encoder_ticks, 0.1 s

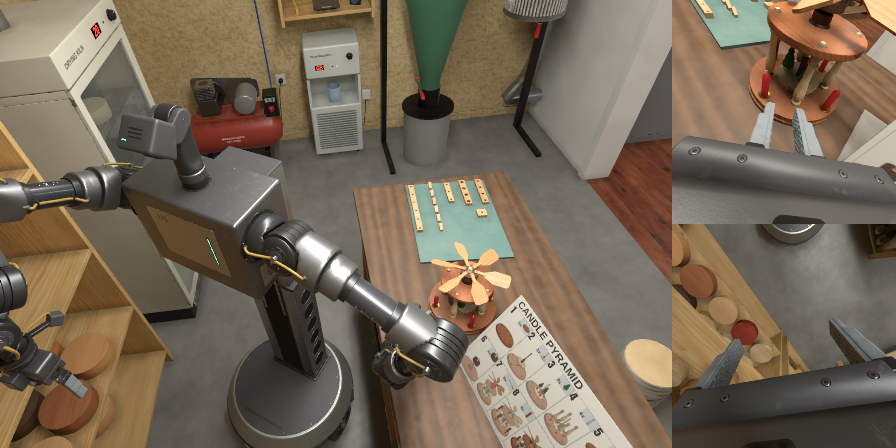R joints 124 4 -110 89 -73 34 159, 520 -44 422, 0 0 -100, -26 97 0, 110. L joints 19 76 -111 112 -68 -20 119, -174 542 92, -87 17 -45, 19 98 0, 24. Torso joints 836. Base. Camera 539 697 1219, -59 -39 -71, -48 87 -8
3455,2089,795,3059,1217,2434,3862,110,2264,2918,780,3317,1272,1816,3406,24,836,0,0,2048

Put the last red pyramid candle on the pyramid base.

done
